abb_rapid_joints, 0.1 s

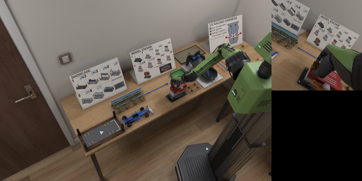R joints -41 56 113 -60 110, 288 -456 147, 15 6 -99, 43 -90 1, 15, tips 14 26 124, 15 68 125, 7 44 66, -10 42 58. Torso joints 901. Base. Camera 747 606 1447, -9 -63 -77, -99 14 0
MoveAbsJ [-41.4,55.7,113.3,-59.9,110.4], vmax, fine, tool0;
g_MoveTo 15.3;
Set_thumb [14.2,25.6,124.1];
Set_index [15.0,68.1,125.3];
Set_middle [7.0,43.6,66.2];
Set_ring [-10.4,41.7,58.1];
Set_torso [900.7];
Set_base [0.0,0.0,0.0];

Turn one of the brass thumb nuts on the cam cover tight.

MoveAbsJ [-47.4,63.8,111.1,-43.6,96.2], vmax, fine, tool0;
g_MoveTo 15.7;
Set_thumb [13.7,25.3,124.1];
Set_index [14.9,68.6,125.3];
Set_middle [6.9,43.6,70.2];
Set_ring [-10.4,40.7,62.1];
